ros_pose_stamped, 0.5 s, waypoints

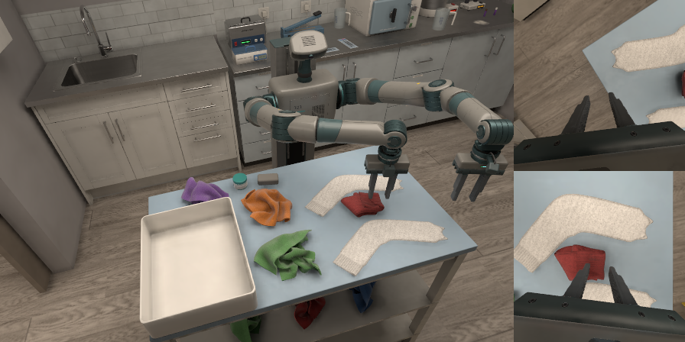R 665 64 903, 0 0 -100, 31 95 0, 45. L 779 301 930, 0 0 -100, -37 -93 0, 46. Base. Camera 1373 -485 1761, -74 13 -66, 23 97 -7
right_pose: {position: {x: 0.6653, y: 0.0640, z: 0.9029}, orientation: {x: -0.157, y: -0.988, z: 0.002, w: 0.001}}
right_gripper: {position: 0.0455}
left_pose: {position: {x: 0.7789, y: 0.3010, z: 0.9299}, orientation: {x: 0.982, y: -0.188, z: 0.002, w: 0.001}}
left_gripper: {position: 0.0455}
base: {forward: 0.0000, left: 0.0000, turn_left: 0.000}

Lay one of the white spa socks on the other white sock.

right_pose: {position: {x: 0.6837, y: 0.0430, z: 0.9265}, orientation: {x: -0.099, y: -0.995, z: -0.001, w: -0.009}}
left_pose: {position: {x: 0.7833, y: 0.2869, z: 0.9289}, orientation: {x: 0.983, y: -0.183, z: -0.001, w: 0.000}}
base: {forward: -0.0001, left: 0.0002, turn_left: 0.000}
